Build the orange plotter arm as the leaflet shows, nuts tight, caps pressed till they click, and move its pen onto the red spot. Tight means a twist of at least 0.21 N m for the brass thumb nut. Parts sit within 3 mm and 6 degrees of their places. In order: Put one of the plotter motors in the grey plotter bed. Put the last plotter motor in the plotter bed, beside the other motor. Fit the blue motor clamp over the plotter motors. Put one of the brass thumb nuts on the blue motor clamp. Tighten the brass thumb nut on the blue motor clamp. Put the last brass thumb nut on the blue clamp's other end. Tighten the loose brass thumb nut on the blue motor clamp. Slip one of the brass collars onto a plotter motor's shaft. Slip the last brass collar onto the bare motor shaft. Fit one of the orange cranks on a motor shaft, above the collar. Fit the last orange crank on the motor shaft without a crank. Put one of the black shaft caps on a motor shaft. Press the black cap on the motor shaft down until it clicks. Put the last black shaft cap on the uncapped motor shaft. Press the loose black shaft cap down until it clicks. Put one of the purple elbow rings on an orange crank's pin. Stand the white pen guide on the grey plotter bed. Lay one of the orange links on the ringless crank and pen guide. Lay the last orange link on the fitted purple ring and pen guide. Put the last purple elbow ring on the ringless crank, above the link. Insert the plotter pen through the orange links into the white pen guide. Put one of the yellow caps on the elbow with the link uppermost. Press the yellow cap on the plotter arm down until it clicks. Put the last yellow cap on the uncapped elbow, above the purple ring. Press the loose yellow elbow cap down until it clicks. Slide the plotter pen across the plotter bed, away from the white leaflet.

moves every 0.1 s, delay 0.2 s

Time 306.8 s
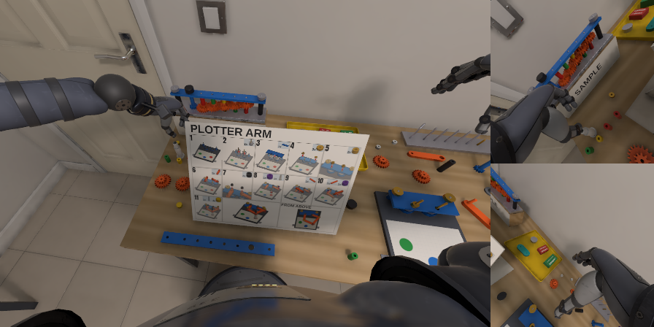C556 R607566327500600500487500599096t515488623i521606624m504606625r487607622l472604602e629517225 L447614358500600499455499411032t515477624i524430625m506429625r490460566l479461559e382541282

L499500499
R499499500
hold
hold
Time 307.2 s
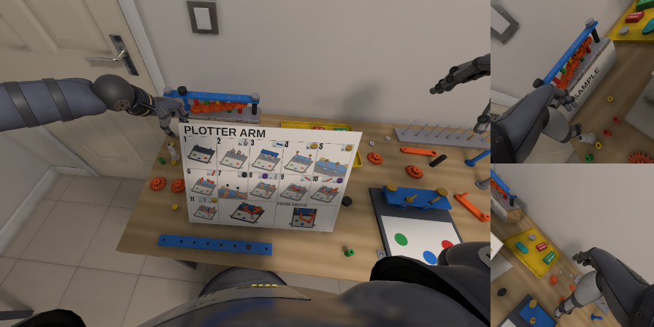C556 R607567327500600500487500599096t515488623i521606624m504606625r487607622l472604602e629517226 L447614358500600499455499411032t515477624i524430625m506429625r490460566l479461559e382541282

L500493500
L500485500
L500474500
L500466500
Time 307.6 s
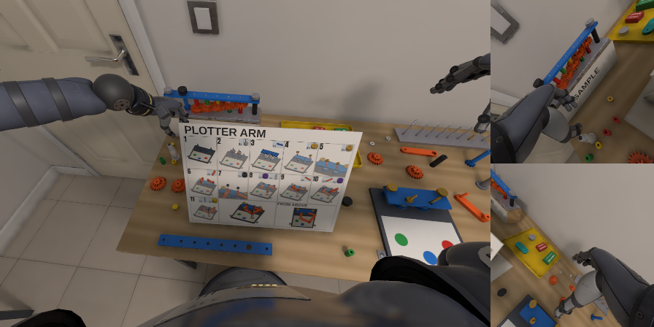C556 R607566327500600500487500599096t515488623i521606624m504606625r487607622l472604602e629517226 L447613357500600499455499411032t515477624i524430625m506429625r490460566l479461559e382540281

L499470500
L500479500
L500490500
L500497500
